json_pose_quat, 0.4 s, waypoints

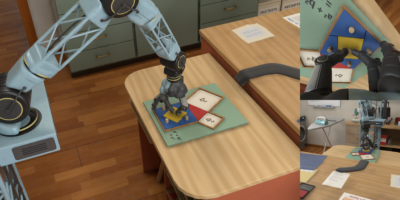R 692 114 839, 1 5 -100, -56 83 4, 7, tips 0 -17 175, 30 95 177, 0 14 177, -30 95 176. Camera 204 -1175 1945, 22 77 -60, 94 -33 -7
{"arm": {"position": [0.692, 0.114, 0.839], "rotation": [0.014, -0.294, 0.955, 0.023], "gripper": 0.007, "thumb": [0.000, -0.017, 0.175], "index": [0.030, 0.095, 0.177], "middle": [0.000, 0.014, 0.177], "ring": [-0.030, 0.095, 0.176]}}

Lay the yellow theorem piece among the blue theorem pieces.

{"arm": {"position": [0.693, 0.116, 0.836], "rotation": [0.005, -0.294, 0.956, 0.006], "gripper": 0.000, "thumb": [0.000, -0.001, 0.168], "index": [0.030, 0.095, 0.176], "middle": [0.000, -0.010, 0.165]}}
